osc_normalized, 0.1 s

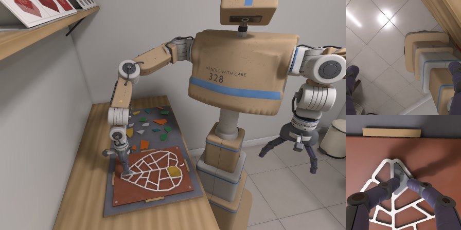R 454 -350 48, 0 0 -100, -77 -64 0, 9, tips 0 -13 146, 0 13 147. L 324 261 284, 0 0 -100, 0 -100 0, 126, tips 0 75 146, 0 -74 147. Base. Camera 868 157 753, -72 -42 -55, -49 87 -3

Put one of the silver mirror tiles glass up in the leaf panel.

[0.000, 0.000, 0.000, 0.000, 0.000, 0.000, 1.00, 0.000, -0.021, 0.006, 0.000, 0.027, 0.012, 0.000, 0.000, 0.000, 0.000, 0.000, 0.000, -1.00, 0.000, 0.000, 0.000, 0.000, 0.000, 0.000, 0.000, 0.000, 0.000]
